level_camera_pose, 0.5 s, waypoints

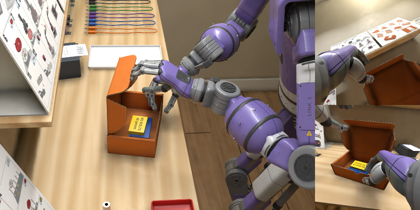R 40 842 1057, -17 85 -49, -99 -14 10, 20, tips 15 29 124, 21 64 125, 4 65 125, -13 65 121. L -17 689 975, -86 47 22, 47 88 -5, 44, tips 15 -17 124, 21 -76 125, 4 -77 125, -13 -77 122. Base. Camera 909, 2 62 79, 100 -4 0
R510710514483585451401486510020t500500500i500500500m500500500r500500500 L496672494414547522547588495044t500500500i500500500m500500500r500500500 B500500500

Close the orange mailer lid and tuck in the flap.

R512697526480585452402481508021 L484664500437576516576565490046t500501500r500499500
